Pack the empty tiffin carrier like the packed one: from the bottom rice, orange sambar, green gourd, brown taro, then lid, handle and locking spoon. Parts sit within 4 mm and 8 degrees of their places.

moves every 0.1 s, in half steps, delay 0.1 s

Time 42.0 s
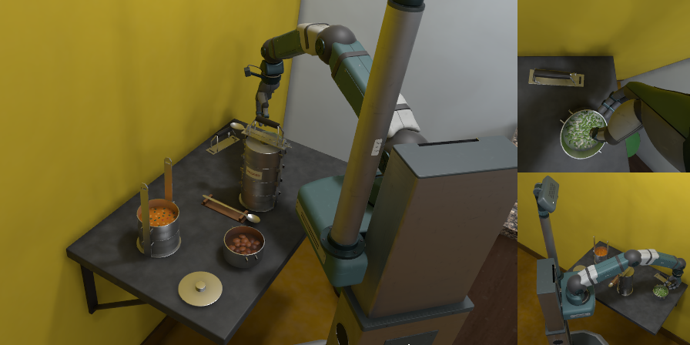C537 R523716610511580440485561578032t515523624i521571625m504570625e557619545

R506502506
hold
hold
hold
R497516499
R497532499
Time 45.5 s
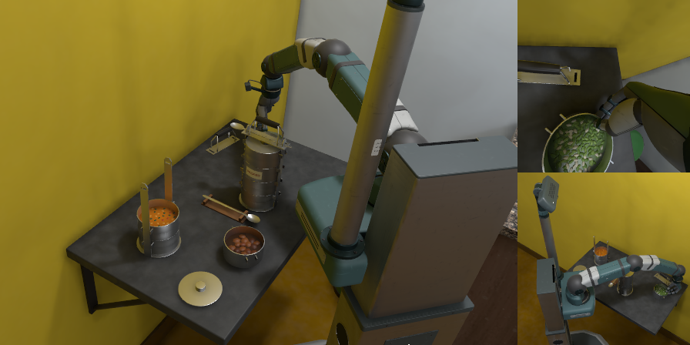C537 R523728611511580441485560579000t515540624i521556625m504555625e556628547

hold
hold
hold
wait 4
R499486498
R498464497
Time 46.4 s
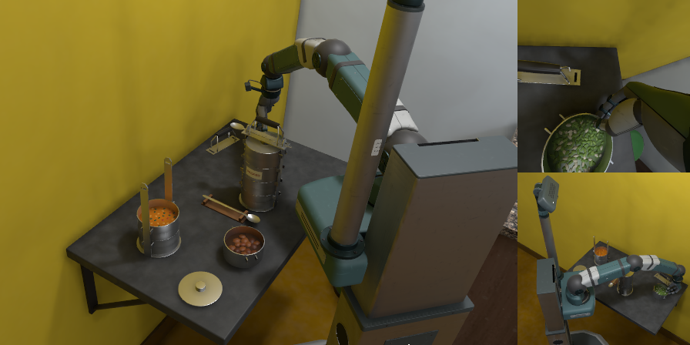C537 R523728611511580441486560579000t516540624i522555625m504555625e556627547

R489438488500498500500
R475418473497494499500t499508497i499494498m501496497
R460406458496490498500
R451400450496486498500
R449400446496484498500
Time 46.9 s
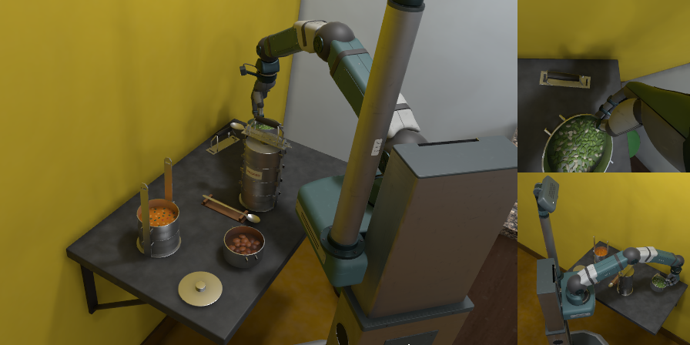C537 R516707603515579441481561577000t515539624i521555625m504555624e554611540

R448400445495484498500
R447400443494486497500
R446398445495486496500
R447400443496484498500
R446402441496484498500
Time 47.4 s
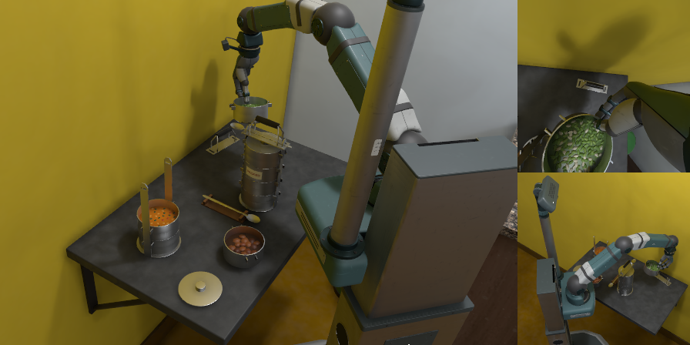C537 R502681589525577441471564572000t515539624i521555625m504555624e549598529

R444410433496482498500
R440418426496480498500
R438432415497478499500
R438446407499476498500
R438462399500476500500
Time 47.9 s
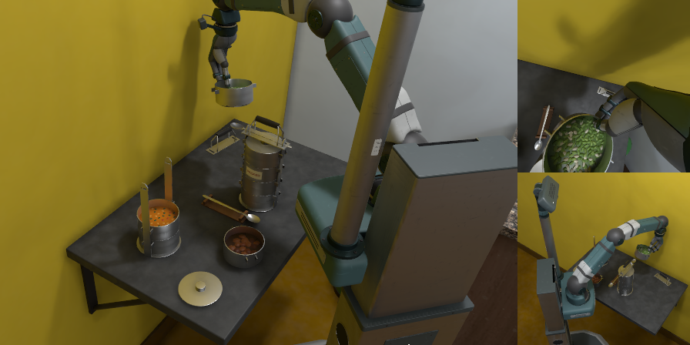C537 R487662568536576446459565564000t515539624i521555625m504555624e544589517

R436474396500474500500
R439488392501472502500
R441500391501472502500
R441506388501472502500
R441508388501472502500
